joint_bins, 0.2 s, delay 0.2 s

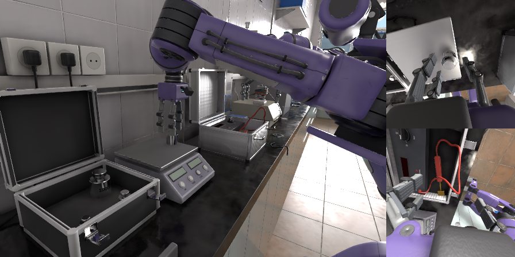R joints 148 111 -95 125 -68 99 -46, 435 -326 253, 0 0 -100, -100 0 0, 128. L joints 137 53 -97 83 -70 82 -124, 655 37 171, 0 1 -100, 0 -100 -1, 62. Torso joints 343. Camera 179 680 390, 50 -83 -27, -85 -52 4

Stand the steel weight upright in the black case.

128 128 128 128 128 128 128 255 125 127 127 128 126 126 128 124 128
